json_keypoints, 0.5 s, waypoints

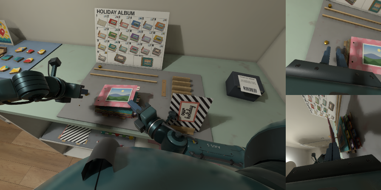R 398 -49 86, 90 42 -12, -6 -13 -99, 1. L 515 140 87, 57 -27 -77, -43 -90 0, 20. Base. Head -14 49. Camera 105 -19 470, 64 -16 -75, -25 -97 0
{"right": {"points": [290.1, -99.4, 99.9, 398.8, -47.8, 96.2, 397.5, -50.6, 75.7]}, "left": {"points": [446.1, 172.9, 179.5, 506.4, 122.0, 86.9, 523.5, 157.9, 86.8]}, "base": [0.0, 0.0, 0.000], "head": [-0.248, 0.849]}

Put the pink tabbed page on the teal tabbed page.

{"right": {"points": [290.0, -99.5, 87.2, 398.7, -47.9, 83.2, 397.4, -50.6, 63.5]}, "left": {"points": [446.1, 172.9, 179.6, 506.4, 122.0, 87.0, 523.4, 157.9, 86.9]}, "base": [-0.1, 0.1, 0.000], "head": [-0.246, 0.847]}
